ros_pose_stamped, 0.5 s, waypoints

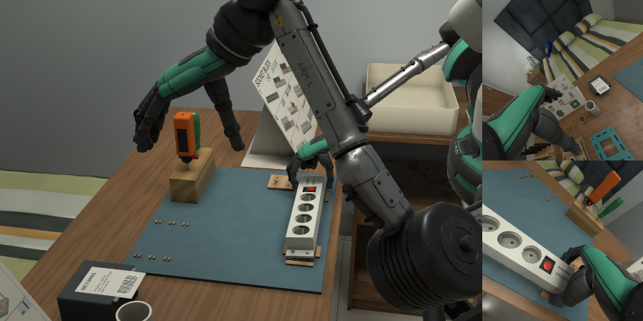R 391 -331 55, -4 0 -100, 100 0 -4, 71, tips 15 5 125, 24 91 126, 6 91 125, -10 40 65, -21 39 59. L 496 299 462, 1 -1 -100, -100 0 -1, 96, tips 15 12 123, 21 -106 124, 4 -106 125, -13 -107 122, -28 -104 102. Base. Camera 287 948 775, 20 -87 -45, -98 -20 -3
right_pose: {position: {x: 0.3911, y: -0.3314, z: 0.0554}, orientation: {x: -0.707, y: -0.707, z: 0.016, w: 0.014}}
right_gripper: {position: 0.0711}
right_thumb: {thumb_x: 0.0150, thumb_y: 0.0047, thumb_z: 0.1250}
right_index: {index_x: 0.0239, index_y: 0.0907, index_z: 0.1259}
right_middle: {middle_x: 0.0063, middle_y: 0.0908, middle_z: 0.1255}
right_ring: {ring_x: -0.0096, ring_y: 0.0403, ring_z: 0.0654}
right_little: {little_x: -0.0212, little_y: 0.0390, little_z: 0.0593}
left_pose: {position: {x: 0.4961, y: 0.2988, z: 0.4623}, orientation: {x: -0.707, y: 0.707, z: -0.004, w: 0.000}}
left_gripper: {position: 0.0960}
left_thumb: {thumb_x: 0.0151, thumb_y: 0.0120, thumb_z: 0.1231}
left_index: {index_x: 0.0211, index_y: -0.1057, index_z: 0.1242}
left_middle: {middle_x: 0.0040, middle_y: -0.1062, middle_z: 0.1253}
left_ring: {ring_x: -0.0125, ring_y: -0.1069, ring_z: 0.1216}
left_little: {little_x: -0.0281, little_y: -0.1044, little_z: 0.1022}
base: {forward: 0.0000, left: 0.0000, turn_left: 0.000}

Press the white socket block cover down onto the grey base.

right_pose: {position: {x: 0.3925, y: -0.3314, z: 0.0564}, orientation: {x: -0.707, y: -0.706, z: 0.032, w: 0.032}}
right_gripper: {position: 0.0717}
right_thumb: {thumb_x: 0.0151, thumb_y: 0.0030, thumb_z: 0.1249}
right_index: {index_x: 0.0238, index_y: 0.0885, index_z: 0.1252}
right_middle: {middle_x: 0.0065, middle_y: 0.0893, middle_z: 0.1250}
right_ring: {ring_x: -0.0097, ring_y: 0.0406, ring_z: 0.0657}
right_little: {little_x: -0.0215, little_y: 0.0390, little_z: 0.0598}
left_pose: {position: {x: 0.4963, y: 0.2990, z: 0.4621}, orientation: {x: -0.707, y: 0.707, z: -0.004, w: 0.000}}
base: {forward: 0.0000, left: 0.0001, turn_left: 0.000}
